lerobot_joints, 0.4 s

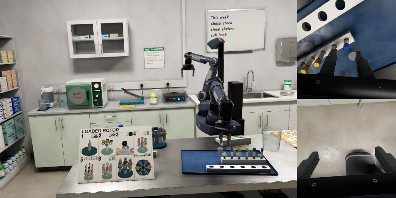R joints 43 -25 3 87 -25 92 41, 169 -493 423, 1 -28 -96, -100 -4 0, 110. L joints 58 33 -34 57 16 74 -38, 185 746 142, 0 0 -100, 73 -68 0, 36. Torso joints 589. Base. Camera 662 2105 690, -2 -98 -19, -100 3 -4
{"right_j1.pos": 43.0, "right_j2.pos": -24.8, "right_j3.pos": 2.6, "right_j4.pos": 87.0, "right_j5.pos": -25.2, "right_j6.pos": 92.1, "right_j7.pos": 40.6, "right_grip.pos": 100, "left_j1.pos": 57.6, "left_j2.pos": 33.5, "left_j3.pos": -33.9, "left_j4.pos": 56.9, "left_j5.pos": 16.5, "left_j6.pos": 74.0, "left_j7.pos": -38.4, "left_grip.pos": 32, "t1.pos": 589.1, "forward.pos": 0.0, "left.pos": 0.0, "turn_left.pos": 0.0}

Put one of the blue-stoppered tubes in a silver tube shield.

{"right_j1.pos": 43.0, "right_j2.pos": -24.8, "right_j3.pos": 2.6, "right_j4.pos": 87.0, "right_j5.pos": -25.2, "right_j6.pos": 92.1, "right_j7.pos": 40.6, "right_grip.pos": 100, "left_j1.pos": 57.6, "left_j2.pos": 33.9, "left_j3.pos": -33.8, "left_j4.pos": 57.5, "left_j5.pos": 16.6, "left_j6.pos": 73.0, "left_j7.pos": -38.4, "left_grip.pos": 32, "t1.pos": 589.1, "forward.pos": 0.0, "left.pos": -0.2, "turn_left.pos": 0.0}
